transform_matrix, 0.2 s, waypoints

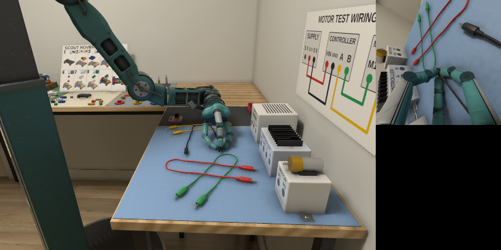R 306 -364 18, -51 -60 -62, 41 46 -79, 10, tips 0 -11 152, 12 7 152, -13 7 152. Base. Camera -211 -781 364, 63 68 -39, 72 -69 -3
matrix: -0.759 0.406 -0.509 0.306 0.651 0.462 -0.602 -0.364 -0.010 -0.788 -0.615 0.018; gripper: 0.010; thumb: 0.000 -0.011 0.152; index: 0.012 0.007 0.152; middle: -0.013 0.007 0.152
base: 0.000 0.000 0.000

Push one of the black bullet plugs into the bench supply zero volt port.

matrix: -0.757 0.402 -0.514 0.304 0.653 0.469 -0.595 -0.363 0.002 -0.786 -0.618 0.015; gripper: 0.000; thumb: 0.000 -0.005 0.148; index: 0.002 0.001 0.147; middle: -0.003 0.003 0.147
